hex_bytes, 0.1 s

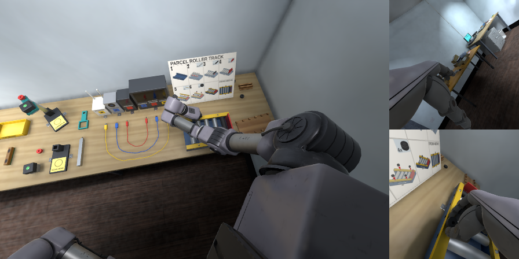R -6 844 426, 1 100 0, 99 -1 12, 23, tips 16 26 125, 22 64 126, 5 65 126, -12 43 56, -28 40 50. L -487 627 -348, 4 89 -45, 36 41 84, 96, tips 15 12 123, 26 -105 124, 5 -106 125, -16 -106 122, -40 -102 103. Base. Head -60 68. Camera 924, 0 93 38, 100 0 0

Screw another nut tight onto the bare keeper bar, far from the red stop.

8057FF8028008026E8BF7800800800800800800800800800800800800800800800800800800800800800000800800800800800800800800800800800800800800800800800800800800
